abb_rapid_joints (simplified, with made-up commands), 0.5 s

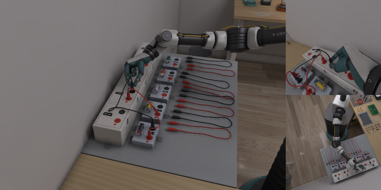R joints 27 61 61 95 -47 8, 553 -610 942, 49 56 -67, 82 -56 13, 0, tips 16 37 124, 16 59 126, 7 45 63, -10 43 57, -22 42 51. Torso joints 314. Base. Camera 981 147 1576, -42 -66 -63, -84 54 -2
MoveAbsJ [27.5,60.6,60.7,94.6,-47.2,8.2], v10, fine, tool0;
g_MoveTo 0.0;
Set_thumb [15.7,37.3,124.0];
Set_index [15.6,59.3,125.5];
Set_middle [6.7,44.6,63.2];
Set_ring [-9.9,43.0,56.8];
Set_little [-21.8,42.1,51.2];
Set_torso [314.2];
Set_base [0.0,0.0,0.0];

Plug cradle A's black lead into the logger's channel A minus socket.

MoveAbsJ [27.5,60.3,60.1,95.1,-47.0,7.1], v10, fine, tool0;
Set_thumb [16.8,44.9,121.8];
Set_index [16.6,51.3,123.2];
Set_middle [6.6,44.7,63.4];
Set_ring [-10.0,43.0,56.9];
Set_little [-21.4,42.1,51.2];
Set_base [0.0,0.1,0.0];
